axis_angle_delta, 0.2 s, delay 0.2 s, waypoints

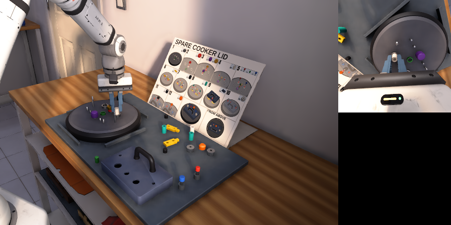R 598 32 83, 0 0 -100, -64 77 0, 14. Base. Camera -113 -517 557, 79 38 -48, 45 -89 3

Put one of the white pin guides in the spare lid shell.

position: 0.0 0.0 -0.3; gripper: 0.0
base: 0.0 0.0 0.0
